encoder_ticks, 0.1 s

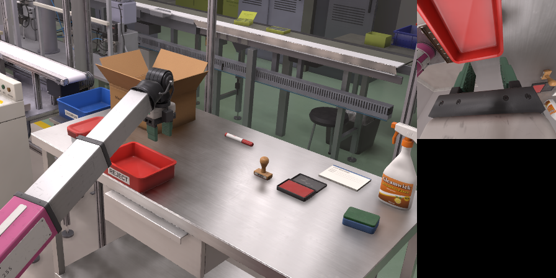R joints -13 110 208 211 -1 -110 -76, 818 203 164, 0 -1 -100, 100 -2 0, 50. Camera -242 -923 866, 69 59 -42, 67 -74 4
1899,3299,208,211,2042,796,1187,50

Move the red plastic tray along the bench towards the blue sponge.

1867,3301,190,194,2044,793,1221,50
